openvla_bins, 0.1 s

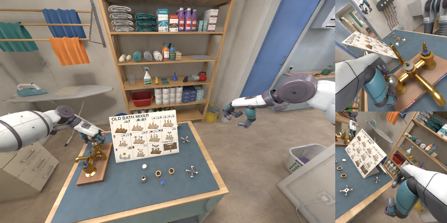R 334 54 562, -2 81 59, -60 -48 64, 18, tips 24 31 133, 26 85 135, 9 55 92. L -467 209 736, 0 81 59, -100 1 -1, 19, tips 24 -30 134, 25 -84 135, 9 -55 78. Base. Camera 708, 0 -81 -59

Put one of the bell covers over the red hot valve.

128 128 128 128 128 128 39 128 128 128 128 128 128 128 128 128 128 128 128 128 128 128 10 128 130 129 128 126 129 128 128 128 128 128 128
